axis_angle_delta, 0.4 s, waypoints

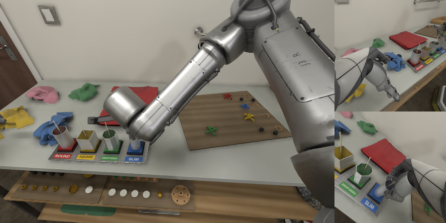R 550 1 111, 2 1 -100, 99 -16 2, 31, tips 14 25 134, 25 72 135, 6 73 136, -12 47 60. L 640 491 146, -26 -43 -87, -85 53 0, 104, tips 9 10 133, 25 -112 135, 7 -113 135, -11 -113 131. Base. Head -15 40. Camera 138 -19 536, 74 -20 -64, -26 -97 0

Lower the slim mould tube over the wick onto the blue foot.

right position: 0.0 0.0 -0.3; rotation: 0.56 0.81 0.19 0.1; gripper: 3.5; thumb: 0.0 -0.2 0.0; index: 0.0 0.2 0.0; middle: 0.0 0.2 0.0; ring: 0.0 -0.1 0.0
left position: 0.0 0.0 0.0
base: 0.0 0.0 0.0
